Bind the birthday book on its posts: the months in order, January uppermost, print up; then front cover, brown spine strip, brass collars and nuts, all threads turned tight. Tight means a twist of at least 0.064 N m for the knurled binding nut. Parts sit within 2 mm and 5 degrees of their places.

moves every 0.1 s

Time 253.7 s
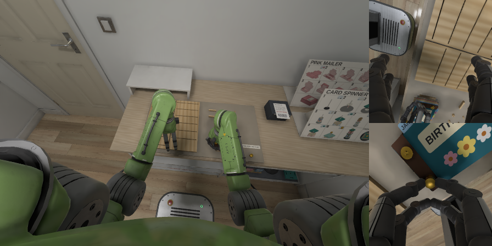C558 R541686331501600500565499424012t518486646i518514646m482505643r482494643e549633255 L482661334500600500483500599126t518574647i518425647m482426647r482574647e456617263

R496499508501560500500t501512495i500482493m500492497r500508497
R498499508501560500500i500483493r500507497
R500499509501559501500t500511496i500484494m500493497r500506498
R502499508501559501500t500510496i500485494m500495497r500505498
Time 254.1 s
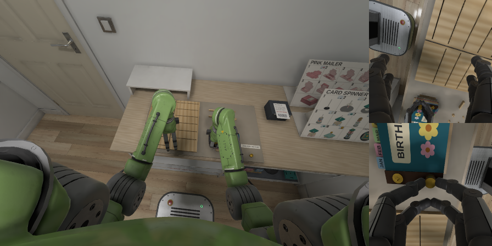C558 R540686335500600500487500401013t519486646i518515646m482506643r482494643e549635259 L482661334500600500483500599126t518574647i518425647m482426647r482574647e456617263

R504499508500559500500t500509497i500486495m500496498r500504499
R505499507500560500500t500508497i500487495m500497499r500503499
R507499505500560500500t500507497i500489496m500498499r500502499
R508499504500559500500i500490496m500499499r500501499
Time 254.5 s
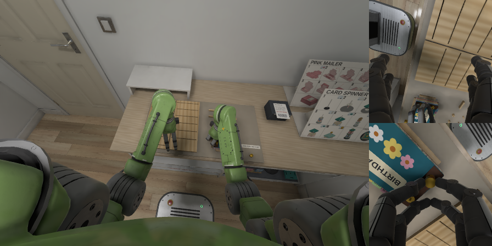C558 R542686338500600500418500443013t519486647i518515647m482506644r482493644e549636262 L482661333500600500483500599126t518574647i518425647m482426647r482574647e456617263

R509500502500559500500t500506498i500491497m500499500r500499500
R509499500501560500500m500499500
R509499498501560500500t500507497i500490496r500501499
R509500496500559500500
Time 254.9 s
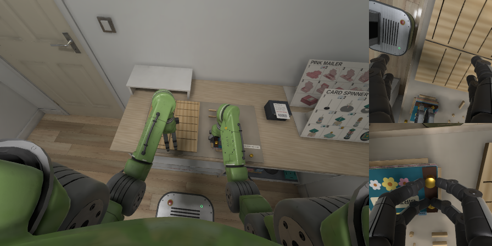C558 R546686339500600501403500524013t518485647i518515647m482507644r482492644e549638263 L482661333500600500483500599126t518574647i518425647m482426647r482574647e456617263

R508500495500559500500
R507500493500560500500
R505499492500560500500t500508497i500489496m500497499r500503500
R503499491500559500500t500509497i500488496m500496498r500504499
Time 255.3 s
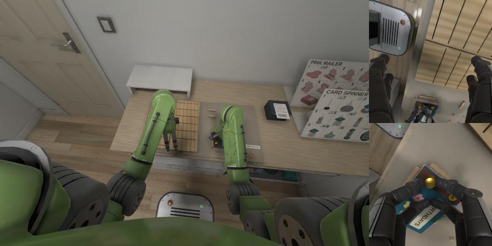C558 R549686336500600500453500588013t518485647i518514646m482506644r482493643e550639261 L482661333500600500483500599126t518574647i518425647m482426647r482574647e456617263

R501500490501559500500t500510496i500487495
R500500490501560500500t500509496i500488495
R498500490500560500500t500508497i500489496m500498499r500502499
R497499491500556501500t500506498i500492497
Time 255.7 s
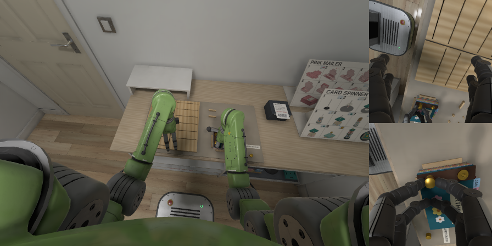C558 R549686333501600500534500594013t518485646i518514646m482506644r482493644e550641258 L482661334500600500483500599126t518574647i518425647m482426647r482574647e456617263

R497499494500536500500t500502499i500497499m500499500r500501500
R499500498500511500500t500499500i500501500m500501500r500499500
R501500502500479500500t500499500i500501500
R503500506500455500500t500498500i500502500m500502500r500498500
